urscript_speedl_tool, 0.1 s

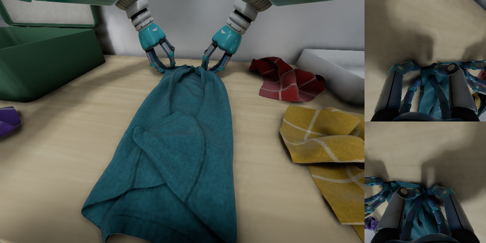R 90 165 451, -43 90 11, 45 32 -84, 18, tips 0 -16 123, 15 0 123, 0 16 123, -16 0 123. L -52 163 474, 44 90 1, 63 -31 71, 33, tips 0 23 123, 24 0 123, 0 -22 123, -24 0 123. Base. Head 5 42. Camera 982, 0 67 74, 100 0 0

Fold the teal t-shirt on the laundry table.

speedl(in_tool([-0.007, 0.000, 0.004, 0.00, 0.00, 0.00]), a=5) # right
rq_move(237) # right
set_thumb([0.000, 0.013, 0.000]) # right
set_index([-0.013, 0.000, 0.000]) # right
set_middle([0.000, 0.000, 0.000]) # right
set_ring([0.012, 0.000, 0.000]) # right
speedl(in_tool([-0.003, 0.003, 0.004, 0.00, 0.00, 0.00]), a=5) # left
rq_move(207) # left
set_thumb([0.000, -0.013, 0.000]) # left
set_index([-0.011, 0.000, -0.001]) # left
set_middle([0.000, 0.018, -0.001]) # left
set_ring([0.000, 0.000, 0.000]) # left
set_base([0.000, 0.000, 0.00])
set_head([0.00, 0.00])
